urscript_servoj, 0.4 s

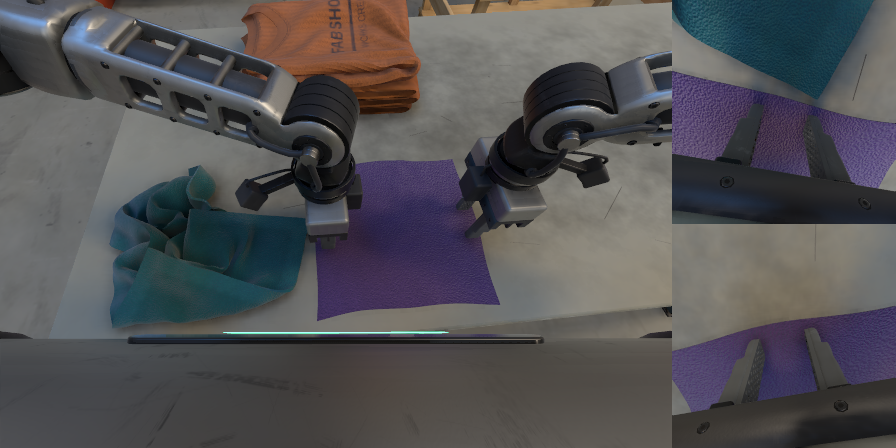R joints 104 56 -126 131 -101 67 -19, 315 -211 838, 0 0 -100, -100 -8 0, 40. L joints 86 17 -104 118 -100 79 17, 297 14 838, -1 0 -100, 100 8 0, 40. Torso joints 378. Base. Head 0 63. Camera 103 0 1231, 46 0 -89, 0 -100 0
servoj([1.8096, 0.9764, -2.1924, 2.2889, -1.7547, 1.1680, -0.3391]) # right
rq_move(163) # right
servoj([1.5021, 0.3032, -1.8138, 2.0621, -1.7502, 1.3723, 0.2986]) # left
rq_move(163) # left
set_torso([0.378])
set_base([0.000, 0.000, 0.0000])
set_head([-0.0008, 1.0985])

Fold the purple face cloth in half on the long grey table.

servoj([1.8014, 0.9737, -2.1942, 2.2841, -1.7617, 1.1631, -0.3381]) # right
servoj([1.4884, 0.3000, -1.8261, 2.0550, -1.7680, 1.3632, 0.2994]) # left
set_base([0.000, 0.000, -0.0002])
